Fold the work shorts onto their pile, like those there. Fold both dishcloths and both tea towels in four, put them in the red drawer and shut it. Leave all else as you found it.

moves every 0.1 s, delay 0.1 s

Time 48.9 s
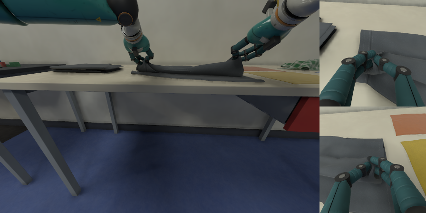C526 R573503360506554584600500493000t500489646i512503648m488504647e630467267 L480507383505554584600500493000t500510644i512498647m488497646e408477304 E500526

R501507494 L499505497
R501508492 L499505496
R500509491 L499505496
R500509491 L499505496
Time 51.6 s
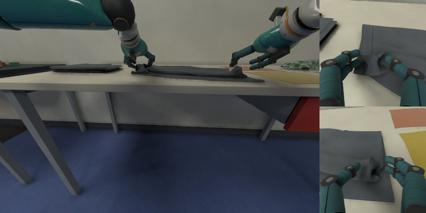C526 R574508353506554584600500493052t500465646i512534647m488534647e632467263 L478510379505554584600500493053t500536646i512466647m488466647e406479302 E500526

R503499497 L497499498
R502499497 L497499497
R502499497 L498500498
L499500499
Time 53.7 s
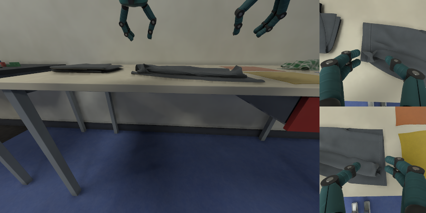C526 R572483357504583556600500494052t500465646i512534647m488534647e623458278 L480483374504583556600500493053t500536646i512466647m488466647e415457307 E500526

R500494500 L500494500e500491499
R500486499e499492500 L500485500e501482498
R500478499501500500500e498487500 L500477500501500500500e501477497
R500473500e497485502 L500473499e502476496
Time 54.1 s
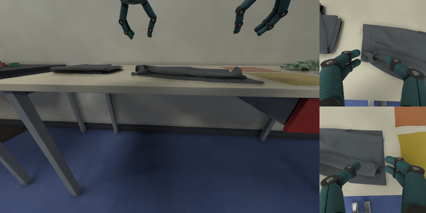C526 R572481357504582557600500494052t500465646i512534647m488534647e623458278 L480481374504582557600500493053t500536646i512466647m488466647e415455307 E500526

R500474500e497482501 L500474499e502476496
R500479500e498482499 L500479500e501478496
R500484500e498486499 L500485500e501482496
R500483500e498483498 L500483500e501479495
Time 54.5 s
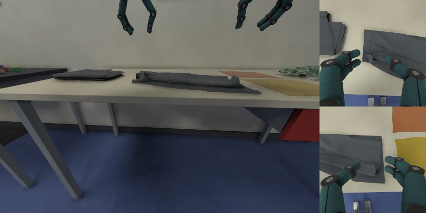C526 R572478356504582557600500494052t500465646i512534647m488534647e622459277 L480478373504582557600500493053t500536646i512466647m488466647e416453304 E500526

R500481500e498480497 L500481500e501476494
R500486500e498483496 L499487500e501479494
R500496501499500500500e499489496 L500497501e501486495
R500503501 L501504501499500500500
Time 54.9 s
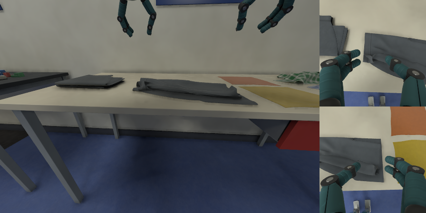C526 R572482354504582557600500494052t500465646i512534647m488534647e620462274 L480482371504582557600500493053t500536646i512466647m488466647e416453299 E500526

hold
R500500500
hold
L499498500
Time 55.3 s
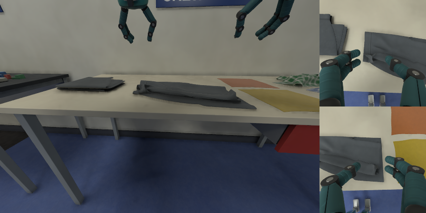C526 R572485354504583556600500494052t500465646i512534647m488534647e620463274 L480485371504583556600500493053t500536646i512466647m488466647e416455299 E500526

B504500495
B516501481
B530502463
B539502452
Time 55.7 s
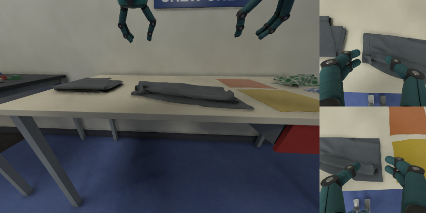C526 R572484354504582557600500494052t500465646i512534647m488534647e622463274 L480484371504582557600500493053t500536646i512466647m488466647e418455304 E500526

B540501451
B532501461
B516501480
hold
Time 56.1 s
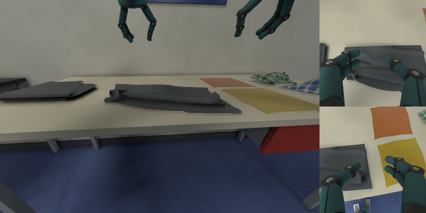C526 R572485354504583556600500494052t500465646i512534647m488534647e621463273 L480485371504583556600500493053t500536646i512466647m488466647e416455298 E500526

hold
hold
hold
hold
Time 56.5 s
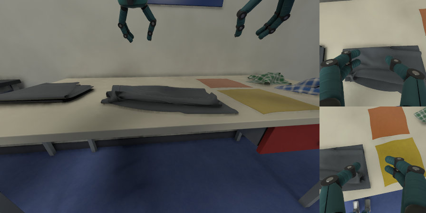C526 R572484354504582557600500494052t500465646i512534647m488534647e621463274 L480484371504582556600500493053t500536646i512466647m488466647e416455300 E500526

hold
hold
R497503499499503501500t500506500i500494500m500494500 L500503499499496499500t500494500i500506500m500506500
R494507500498507502500t500512500i500487500m500488500 L500507498498492498500t500488500i500512500m500512500
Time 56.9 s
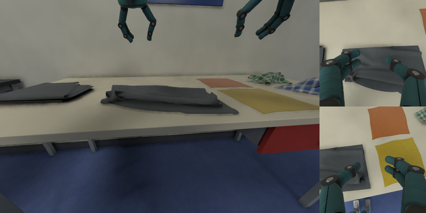C526 R572484354504582556600500494052t500465646i512534647m488534647e621463274 L480485371504583556600500493053t500536646i512466647m488466647e416455299 E500526

R491511500497511504500t500512500m500488500 L499511497497488497500t500488500i500512500m500512500
R489513499496515505500t500507498i500494498m500494499 L499513496496485495500t500493498i500506499m500505499
R488514499496516505500t500503500i500497500m500497500 L499514495495484495500t500497500i500503500m500502500
R487514499496516505500t500507498i500494498m500494498 L499515495495483495500t500493498i500506499m500505499
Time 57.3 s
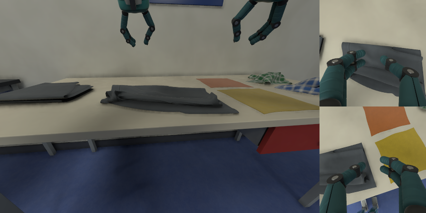C526 R568489353508585552597504477029t500477645i512523647m488523646e617465278 L479489370499585553599495511030t500524645i512477647m488477646e419457300 E500526

R488515499495515505500t500515495i500488497m500488497 L499515495495483495500t500485495i500512497m500512497
R488515499495515506500t500502500i500498500m500498500 L499514496495483495500t500498500i500502500m500502500
R488514498496516506500t500494503i500504502m500504502 L499514496495483496500t500506502i500496501m500497501
R488514498496516505500t500491503e488502510 L499514495496483496500
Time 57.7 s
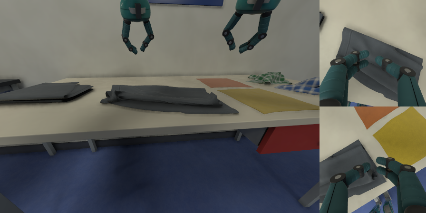C526 R563496353512589543588510454011t500487642i512515645m488515645e611469284 L479496368493589545592489537012t500514642i512485645m488484645e422459301 E500526

R487514499495515505500e489497509 L499514495496483495500
R487514499495515505500e489495509 L498514496495483495500
R488514499496516505500e489496508 L499515496495484495500
R489515499496516505500e489501507 L499515495495484495500
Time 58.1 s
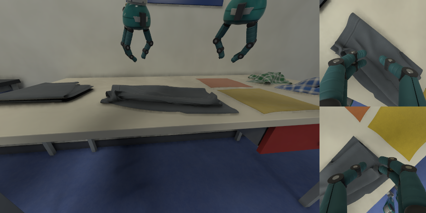C526 R557503352515593533572512431026t500478645i512521647m488521647e604468289 L478503365489593534577486563026t500522645i512479646m488479646e426464302 E500526

R488514499495515506500e488505508 L499514495496483495500
R488515499495515506500e489504507 L498515496496483495500
R488515499496516505500e490500506 L498514496495484495500
R488513499496516505500e490501506 L498513496495484495500
